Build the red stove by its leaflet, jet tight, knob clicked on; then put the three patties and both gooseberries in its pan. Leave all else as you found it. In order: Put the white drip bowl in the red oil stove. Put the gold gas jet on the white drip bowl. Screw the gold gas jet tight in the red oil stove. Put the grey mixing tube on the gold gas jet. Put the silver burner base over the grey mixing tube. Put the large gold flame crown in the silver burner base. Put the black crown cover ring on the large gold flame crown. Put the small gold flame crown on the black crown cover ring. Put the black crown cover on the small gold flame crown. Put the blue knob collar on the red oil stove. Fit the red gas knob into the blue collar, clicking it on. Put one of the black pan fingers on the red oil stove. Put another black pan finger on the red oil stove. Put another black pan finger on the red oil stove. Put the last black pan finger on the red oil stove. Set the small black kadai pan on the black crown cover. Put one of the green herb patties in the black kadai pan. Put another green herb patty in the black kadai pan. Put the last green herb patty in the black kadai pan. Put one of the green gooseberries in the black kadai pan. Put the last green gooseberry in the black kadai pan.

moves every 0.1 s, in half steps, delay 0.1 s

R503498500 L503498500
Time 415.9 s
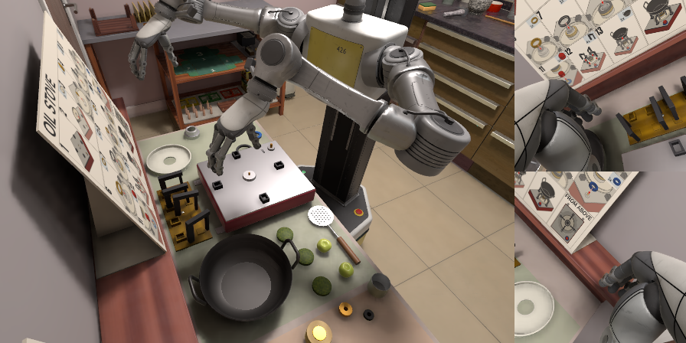C544 R428609472500600500424500435103t509490633i525612635m507613635r489613631e440592568 L492618385500600500576500565104t509510633i525388635m507387635r489387631e590595369

R503494500 L503496500
R503486500e499492496 L503488500e497492500
R503476500e499480496 L501476502e497480500
R503464500e500468497 L501464502e497466500
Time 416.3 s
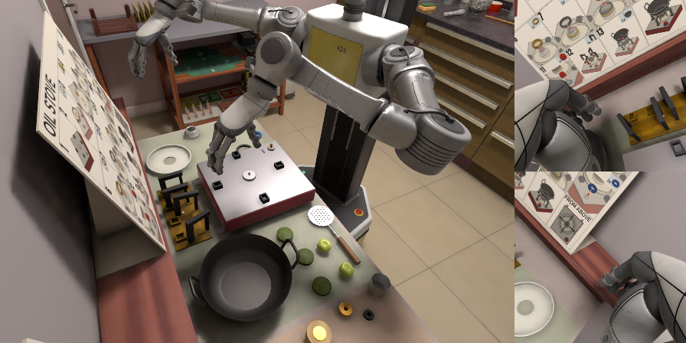C544 R428606471500600500424500435103t509490633i525612635m507613635r489613631e440589568 L492615384500600500576500565104t509510633i525388635m507387635r489387631e590592369

R503456503e499464496 L504456502e496464501
R501446502e499458493 L503446500e496458501
R503454500e499460493 L501454502e496460501
R503464500e499466496 L501462502e497466500
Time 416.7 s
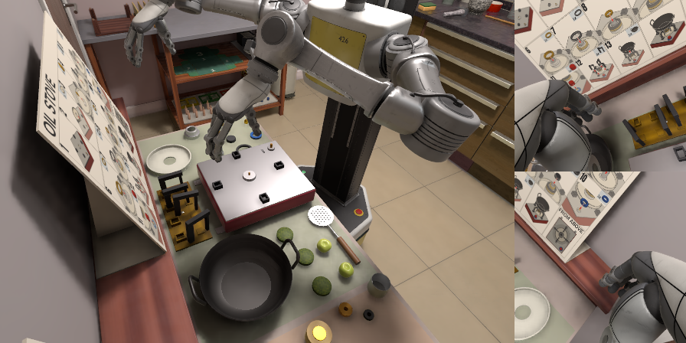C544 R428597471500600500424500435103t509490633i525612635m507613635r489613631e440583568 L492606384500600500576500565104t509510633i525388635m507387635r489387631e590585369

R503460500e499464496 L503460500e497466500
R503458500e499462496 L503458500e497464500
R504458502e499462496 L504458502e497462500
R504456502e499460496 L503456503e497460500
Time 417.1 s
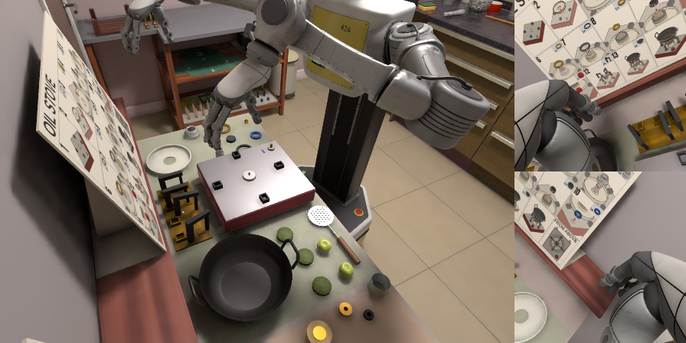C544 R428589471500600500424500435103t509490633i525612635m507613635r489613631e440574567 L492598384500600500576500565104t509510633i525388635m507387635r489387631e590577369

R501454502e499458496 L501454502e497458500
R501454502e499458496 L503454500e497458500
R503452500e499456496 L503452500e497456500
R503452500e499456496 L503454500e497456500
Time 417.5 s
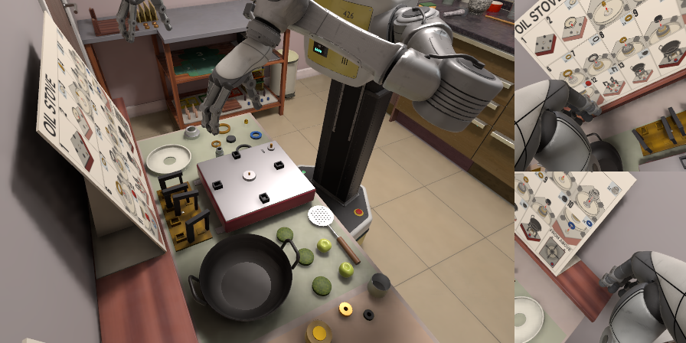C544 R428580472500600500424500435103t509490633i525612635m507613635r489613631e440565568 L492589385500600500576500565104t509510633i525388635m507387635r489387631e590568369

R503450500e499456496 L503452500e497456500
R504452502e499456496 L503452500e497456500
R504452502e499456496 L501452502e496456501
R501456502e499458496 L503456503e496458501
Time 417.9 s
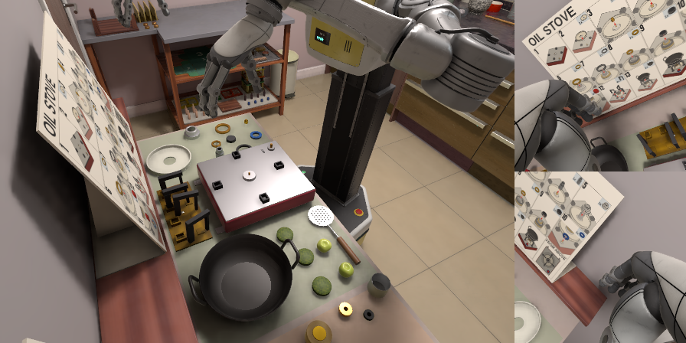C544 R428570471500600500424500435103t509490633i525612635m507613635r489613631e440555568 L492579384500600500576500565104t509510633i525388635m507387635r489387631e590558369

R501454502e499458496 L504456502e497460500
R503456500e499460496 L503456500e497460500
R503464500e499464496 L503464500e497464500
R503476500e499474498 L503476500e497474500
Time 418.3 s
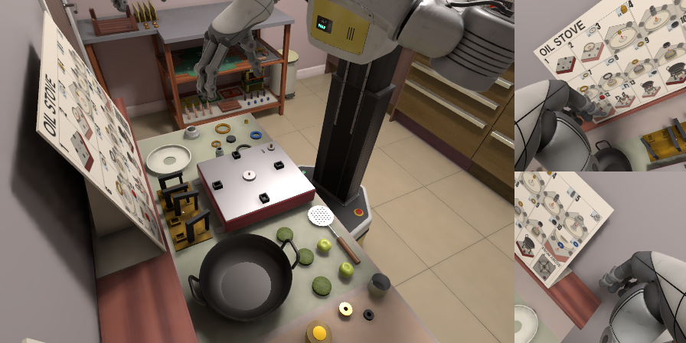C544 R428560471500600500424500435103t509490633i525612635m507613635r489613631e440544568 L492569385500600500576500565104t509510633i525388635m507387635r489387631e590546369

R503486500 L503488500
hold
hold
hold
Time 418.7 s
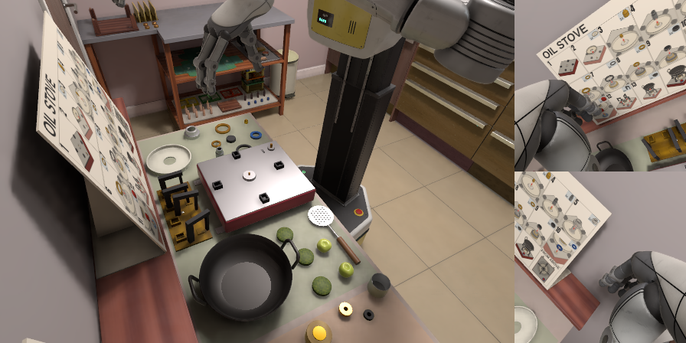C544 R428559471500600500424500435103t509490633i525612635m507613635r489613631e440542568 L492568384500600500576500565104t509510633i525388635m507387635r489387631e591545369

hold
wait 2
R503500503496502498500
R503502503492506494500
R501504504489510491500
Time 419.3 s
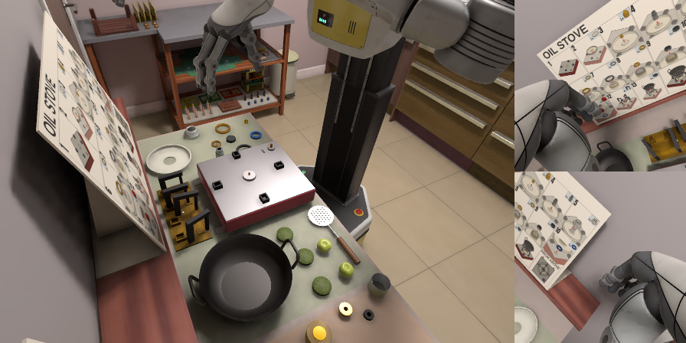C544 R428559471501600499424500435103t509490633i525612635m507613635r489613631e440542569 L492568384500600500576500565104t509510633i525388635m507387635r489387631e591545369

R502508506484514487500
R502508506479518484500e505514530
R502508509473524478500e507514536
R501508510471528475500e508518538
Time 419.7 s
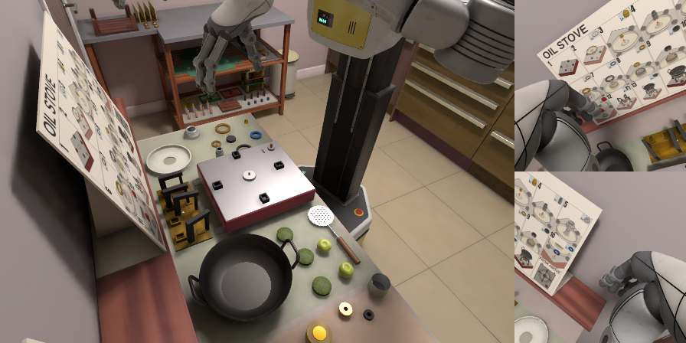C544 R428561472509599487418500443103t509490633i525612635m507613635r489613631e441544573 L492568384500600500576500565104t509510633i525388635m507387635r489387631e591545369

R500508513467530470500e512522548
R502504514463534466500e514522551
R501500517462538461500e517516551
R501496517459540458500e521512556
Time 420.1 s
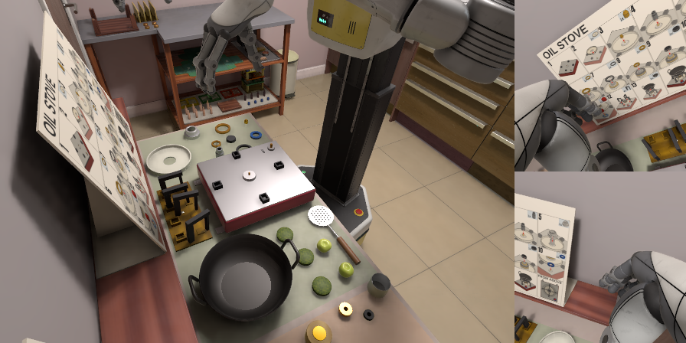C544 R428562473523589460408507462103t509490633i525612635m507613635r489613631e444548584 L492568384500600500576500565104t509510633i525388635m507387635r489387631e591545369

R501490520456542454500e526508562
R499484524454546449500e529506562 L503496500
R501482528453546445500e533498561
R501478528452548441500e536492561
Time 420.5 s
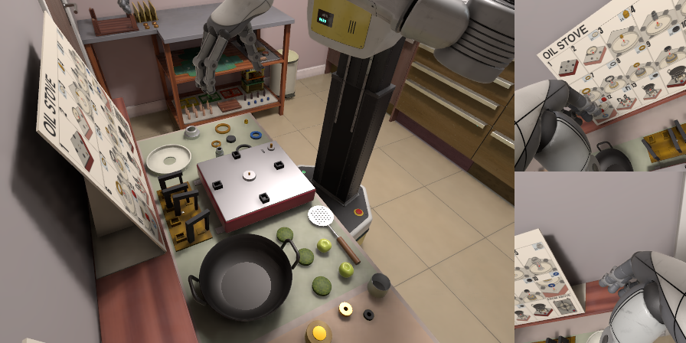C544 R428559476530561427406530486103t509490633i525612635m507613635r489613631e450549598 L491568385500600500576500565104t509510633i525388635m507387635r489387631e591545369

R502472530451548436500e539482559
R502470530451548434500e538478551
R503468529452546431500e539468546
R505470527452544425500
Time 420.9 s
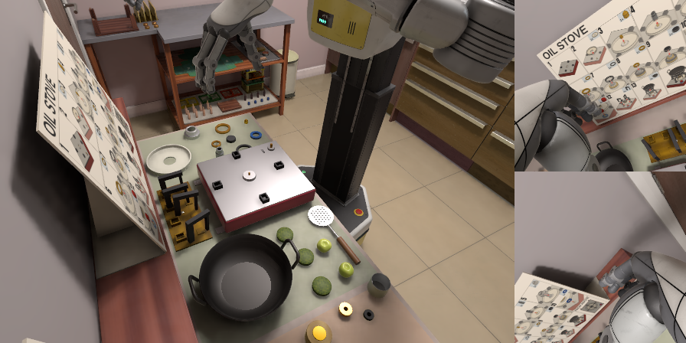C544 R427552481517518403426567499103t509490633i525612635m507613635r489613631e459545611 L491568385500600500576500565104t509510633i525388635m507387635r489387631e590545369

R506472526452544422500
R508476522451542421500
R512482514451540418500
R513488510452538415500
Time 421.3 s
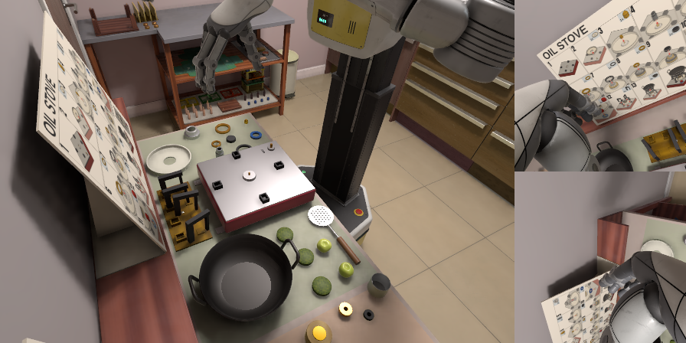C544 R427545486479478405477596483103t509490633i525612635m507613635r489613631e470530619 L491568385500600500576500565104t509510633i525388635m507387635r489387631e590545369

R517496504452534412500
R521506497455532410500
R526512491456530411500
R531522484458528410500e503446463
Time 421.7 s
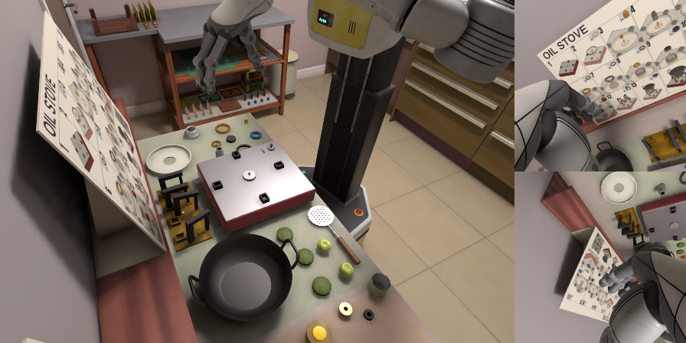C544 R427544486444472422523585453103t509490633i525612635m507613635r489613631e473519617 L491568385500600500576500565104t509510633i525388635m507387635r489387631e590545369

R534530481458526410500e496454459
R539536475458524410500e490458451
R542544472460524410500e483464443
R544550471463522413500e480470436
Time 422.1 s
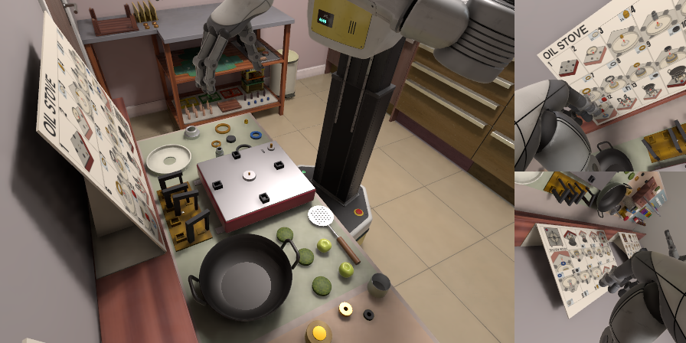C544 R432552483418497442553538424103t509490633i525612635m506613635r489613631e473508608 L491568384500600500576500565104t509510633i525388635m507387635r489387631e590545369

R545552470464522415500e477476433
R545552470465522419500e474486433
R545552472467522421500e473492431
R545552475468522425500e471498432
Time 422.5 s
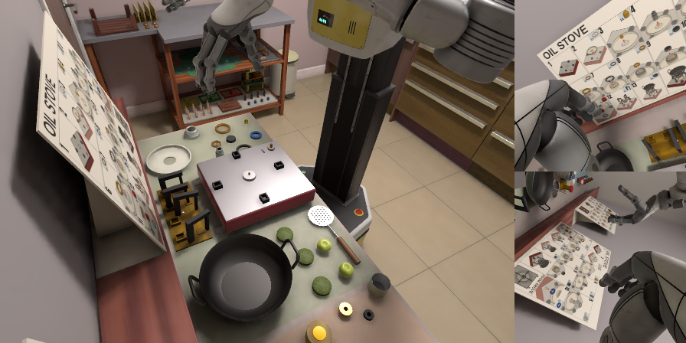C544 R440565476419535452544483412103t509490633i525612635m506613635r489613631e469502595 L491568384500600500576500565104t509510633i525388635m507387635r489387631e590545369

R543548477470522431500e471506432
R543546479473520437500e473512437
R538542483474520441500e475514443
R535540486476518447500e476516447
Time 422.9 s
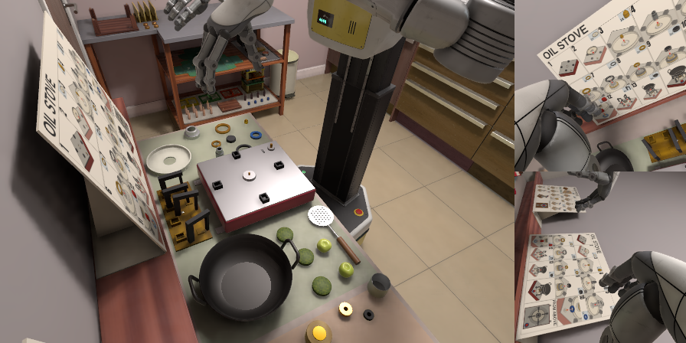C544 R450577471438562453511447416103t509490633i525612635m506613635r489613631e463503582 L492568384500600500576500565104t509510633i525388635m507387635r489387631e590545369

R531536490480518452500e478518453
R529530491482516457500e482518457
R526524494484514466500e485518463
R520520496487512472500e488518471
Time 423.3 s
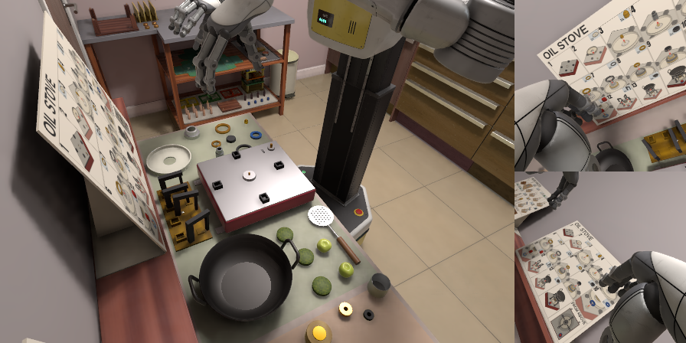C544 R457585468456574449478436426103t509490633i525612635m506613635r489613631e458507573 L492568384500600500576500565104t509510633i525388635m507387635r489387631e590545369

R517516499489510478500e489514478
R513512500491506484500e493510482
R508508501497504490500
R506502500499502496500
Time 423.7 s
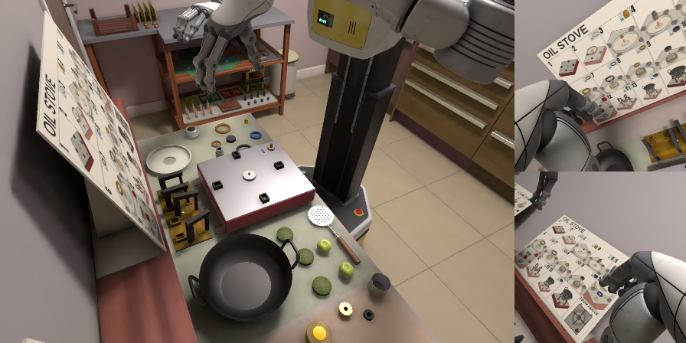C544 R461589467465576445462435434103t509490633i525612635m506613635r489613631e456510568 L492568384500600500576500565104t509510633i525388635m507387635r489387631e590545369

hold
hold
R501498502
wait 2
R503496503
hold
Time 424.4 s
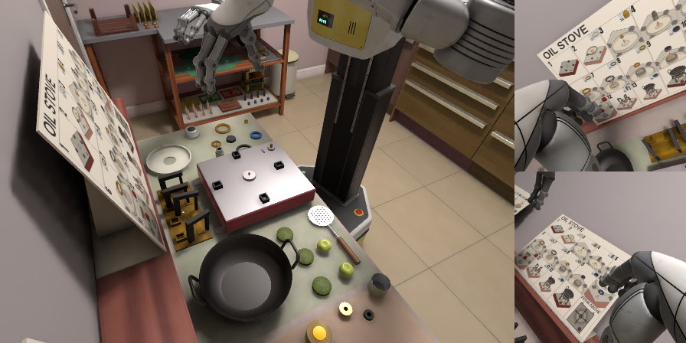C544 R461590467466577445460436435103t509490633i525612635m506613635r489613631e456510568 L492568384500600500576500565104t509510633i525388635m507387635r489387631e590545369

hold
hold
B500502499
B501509497
